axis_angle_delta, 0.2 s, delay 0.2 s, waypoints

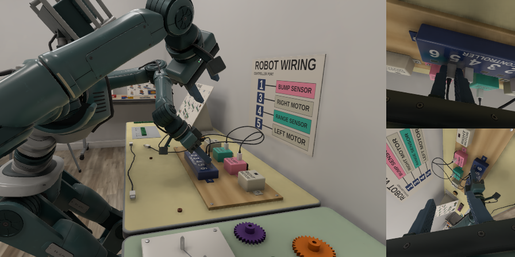R 397 -338 317, 50 61 -61, -63 -23 -74, 56. L 465 -138 62, 67 -1 -74, 1 100 -1, 15. Base. Camera 221 -890 359, 25 94 -24, 97 -25 1

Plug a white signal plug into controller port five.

right position: 0.0 0.1 0.1
left position: 0.0 0.1 0.1; rotation: 0.20 -0.63 0.75 0.2; gripper: 2.5
base: 0.0 0.0 0.0
